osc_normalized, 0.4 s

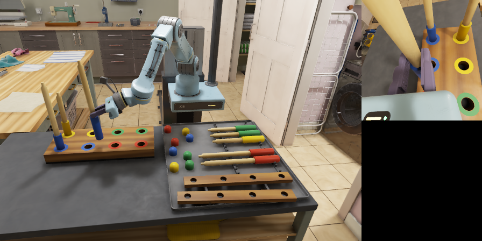R 625 -437 1057, 15 -93 -33, -99 -16 0, 19. Base. Camera 1456 -220 1478, -86 11 -49, 12 99 1

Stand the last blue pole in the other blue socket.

[-0.030, -0.228, -0.141, -0.079, 0.001, 0.012, 1.00, 0.000, 0.000, 0.000]
